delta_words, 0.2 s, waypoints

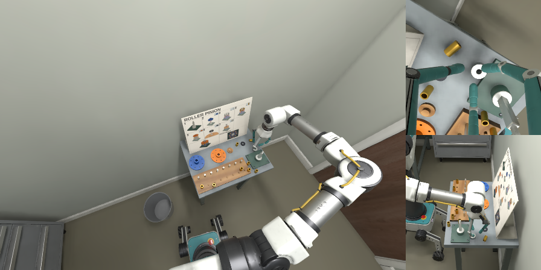R 336 874 455, 0 100 0, 37 1 -93, 33, tips 0 -24 200, 19 11 199, -20 12 199. Base. Camera 1725, 0 86 52, 100 0 0

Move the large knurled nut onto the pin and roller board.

R down 5 near 5 tipnear 1 cw 1 open 1t500500500i501500500m500500500 B500500500
